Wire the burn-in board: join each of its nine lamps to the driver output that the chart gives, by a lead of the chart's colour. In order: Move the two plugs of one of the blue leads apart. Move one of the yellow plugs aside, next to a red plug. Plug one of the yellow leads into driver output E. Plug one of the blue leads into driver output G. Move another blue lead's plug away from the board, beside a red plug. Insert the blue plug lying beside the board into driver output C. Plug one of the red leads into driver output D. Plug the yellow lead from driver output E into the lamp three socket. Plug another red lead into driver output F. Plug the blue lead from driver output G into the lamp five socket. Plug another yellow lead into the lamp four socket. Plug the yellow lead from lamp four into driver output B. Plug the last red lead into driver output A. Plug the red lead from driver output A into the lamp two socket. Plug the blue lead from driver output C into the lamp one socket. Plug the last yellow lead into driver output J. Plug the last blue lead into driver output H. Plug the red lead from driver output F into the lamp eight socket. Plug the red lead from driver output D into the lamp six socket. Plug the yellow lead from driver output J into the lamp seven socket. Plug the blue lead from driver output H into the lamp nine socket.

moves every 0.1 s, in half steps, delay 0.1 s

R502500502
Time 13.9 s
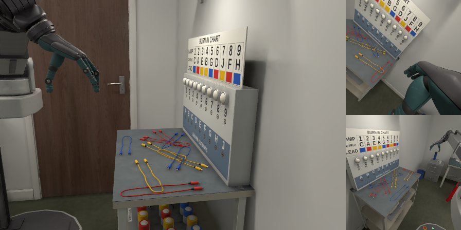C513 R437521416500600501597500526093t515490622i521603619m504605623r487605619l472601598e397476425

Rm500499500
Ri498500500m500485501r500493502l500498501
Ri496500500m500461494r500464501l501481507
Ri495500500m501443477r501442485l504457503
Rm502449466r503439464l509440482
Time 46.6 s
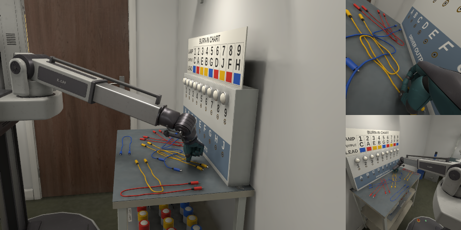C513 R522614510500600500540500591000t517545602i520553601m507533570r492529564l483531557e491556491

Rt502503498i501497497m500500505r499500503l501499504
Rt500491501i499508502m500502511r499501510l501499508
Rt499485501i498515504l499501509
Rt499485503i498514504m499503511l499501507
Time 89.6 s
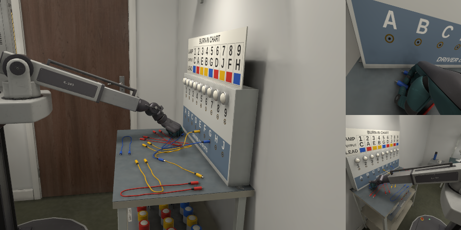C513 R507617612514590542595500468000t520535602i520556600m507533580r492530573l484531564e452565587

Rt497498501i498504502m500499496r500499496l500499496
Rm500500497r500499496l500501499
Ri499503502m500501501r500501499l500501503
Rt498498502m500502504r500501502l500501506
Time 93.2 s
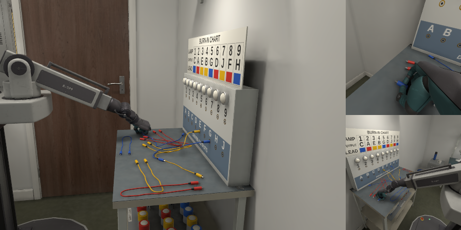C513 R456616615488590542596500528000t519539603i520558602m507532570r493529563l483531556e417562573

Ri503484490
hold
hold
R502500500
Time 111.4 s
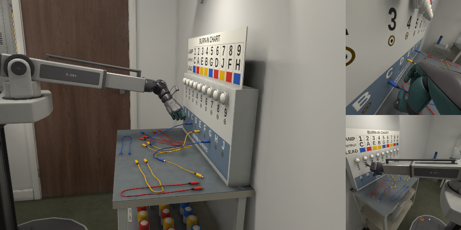C513 R515586588542589517538499408008t517529604i518567605m506535586r492530577l482531569e461539593

R442506494500428502500
R444508494500426502500l500501501
R444510494500426500500
R444510494500426500500
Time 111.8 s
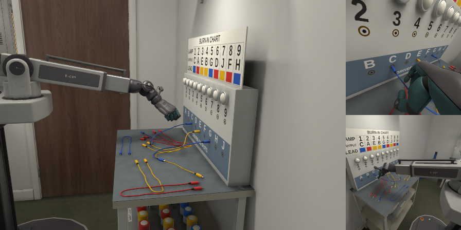C513 R502587588527590535580500439008t517529604i518567605m506536586r492531578l482532570e443538576

R446512494500426502500
R448514494500426502500
R450518494500426500500
R450518494502426500500
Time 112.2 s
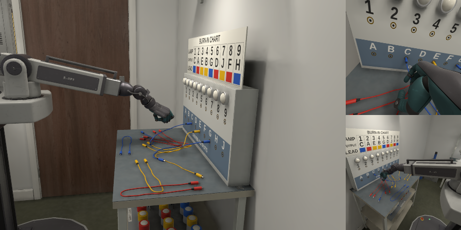C513 R489590587505590543599500488008t517529604i518567605m506536586r492531578l482532570e435540560

R450520496502426502500
R450522496502424502500
R452526496502424502500
R452528496502426502500
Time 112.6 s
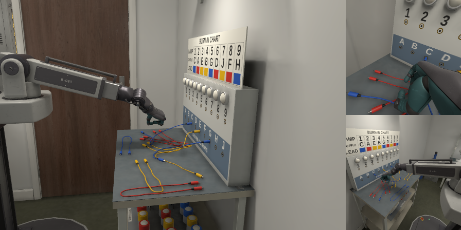C513 R477594586483590540591499541008t517529604i518567605m506536586r492531578l482532570e437543548

R454532494500426502500
R454538494500426504500
R460548493500436504500
R468556495500448504500
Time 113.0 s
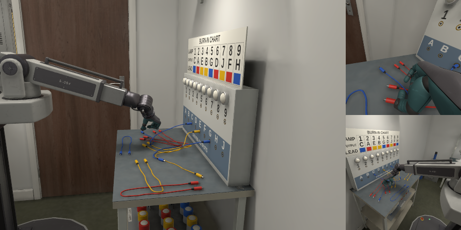C513 R466601585465590526558499581008t517529604i518567605m506536586r492531578l482532570e445549544

R480556497500466502500
R492548498500482502500
R498530498
R500512498500498502500
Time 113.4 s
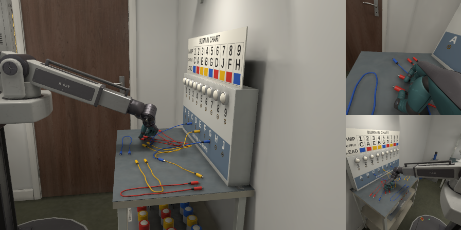C513 R461612584460590518540500592008t517529604i518567605m506536586r492531578l482532570e450558544

hold
R502500500
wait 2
R502504500
R502514502
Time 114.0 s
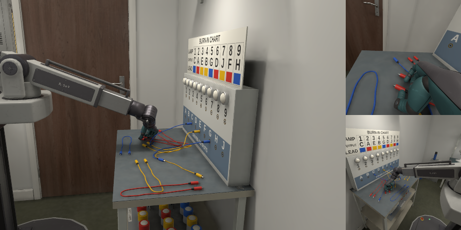C513 R461612584460590518540500592008t517529604i518567605m506536586r492531578l482532570e451560544

R502524502t500501499i500499499
R502528500t501504499i501496498m500500499r500500498l501500499
R502524500t500503500i500497499m500501501r499500500l501500500
R500516498t500502500m500501500r500500499
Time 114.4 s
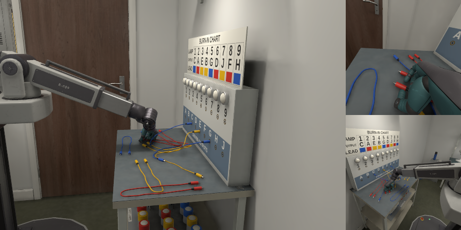C513 R462616584460590518540500592006t517530603i518566604m506536586r492531578l482532570e451563545

Rt500510497i501490497m500499497r500499497l501500498
R500512500t501518492i503483491m500498496r500499496l501499496
R500510498t502520491i504480489m500498496r500499496l502499496
Rt501517493i502487492m500498496r500499496l502499496
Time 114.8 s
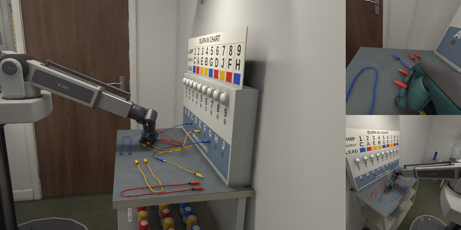C513 R461617584460590518540500592000t519536601i520558601m506535584r492531576l482532568e451564545

R500508500t500512496i500491497m500498496r500499496l502500496
R500510502t500508498i500495500m501499496r500499496l501499496
Rt499504500i500498501m501499496r500499496l501499496
Rt499500502i500500502m500499496r500499496l500499496
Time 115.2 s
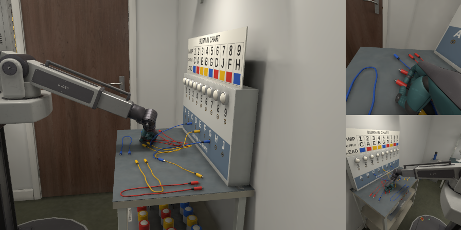C513 R461617584460590518540500592000t519537602i519558602m507533579r492529572l484531562e451564545

Rt498500501m500499496r500499496l500501499
R500512502m500501500r500501498l500501503
Rt498500501i499500501m500502504r500501502l500501506
Rm500502506r500501504l500501506
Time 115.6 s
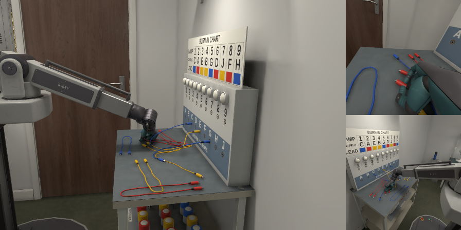C513 R462617584460590518540500592000t519537602i519559603m507532575r492529568l483531560e451564544

Rt498501501i500499501m499501506r499501504l500501506
Rt499504499i501496499m500500502r499500501l500501503
Rt499507498i501494498m500499497r500500496l500500498
R500510502i501493498r500499496l501499496
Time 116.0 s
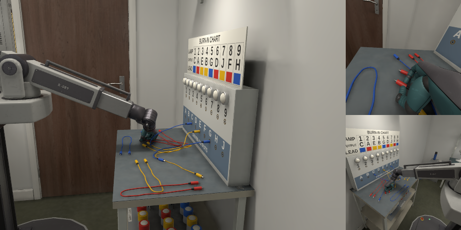C513 R462617584460590518540500592000t519537602i519559602m507534581r491530574l483531566e451564544

Rm500499496r500499496l501500496
Ri501493497m500499496r500499496l501500496
Rm500499496r500499496
Rm500499496r500499496l501500497
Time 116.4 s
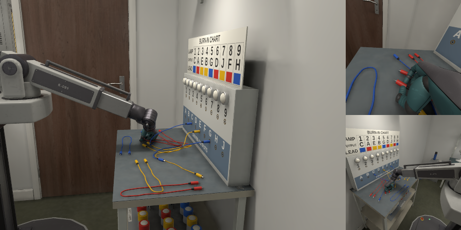C513 R462617584460590518540500592000t519537602i519558603m507533576r492529570l483531561e451564544

Rm500500496r500500496
hold
R502498500t500509496i502492496m500500497r500500497
R502494500i502491496
R500486502t500510495m500500499
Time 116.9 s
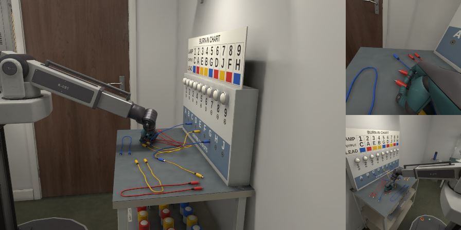C513 R462617584460590518540500592000t519537603i519558603m507532571r492528565l483531557e451563545

R500476500t500507497i500494497r500501498
R500476500t500505498i499496498
R500486500t501505498
hold
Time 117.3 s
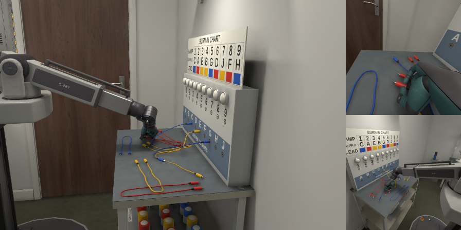C513 R461613584460590518540500592000t517537604i519558604m507532570r492529565l483531557e451560545

R502500498
hold
hold
R502478500500502500500
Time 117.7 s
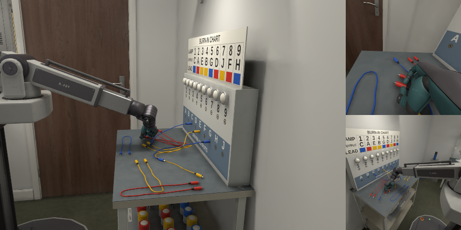C513 R461612584460590518540500592000t517537604i519558604m507532570r492529565l483531557e451560544

R506452498500506500500t502508496i501494497m500500501l500500501
R516434491500520502500t502509495i501493496
R526430487500536502500t502510494i502492495
R535446483502550502500
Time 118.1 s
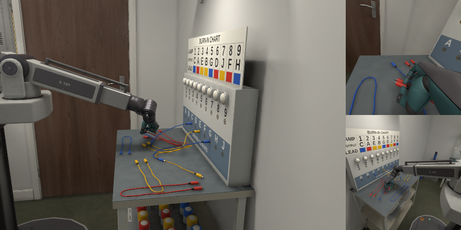C513 R463603583461590520546500589000t518538604i519558604m507532570r492529564l483531557e450552543

R541468479504560504500t502512493i502490494m500500499l501500500
R543482477504564504500t502513492i502488493
R545488479504564502500t502515490i502487492
R545490479504564500500t503517488i503486491
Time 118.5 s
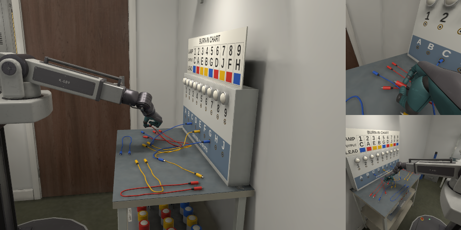C513 R471595580470588536577501563000t518538604i519557603m507532570r492529564l483531557e443545539

R543492479502566500500t503519486i503485490
R543494479502566500500
R543496481502566498500t503520485i503484489
R543498481502566498500
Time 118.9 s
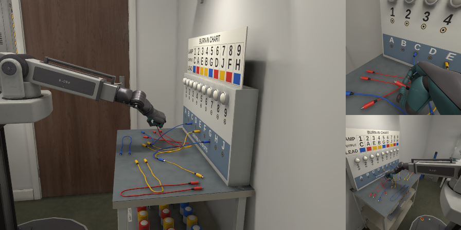C513 R481593576489587548598501521000t518538604i520557603m507532570r492529564l483531556e437544540

R543498481502566498500
R545496483502564498500
R546496485502564498500
R546498486502566498500
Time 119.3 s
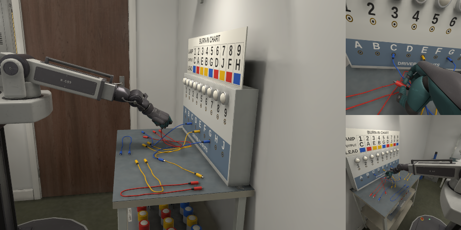C513 R491592572512586549597501474000t518538604i520557603m507532570r492529564l483531556e434543546

R546500488502566498500
R548502490502566498500
R548504490500566496500
R550504492500566494500
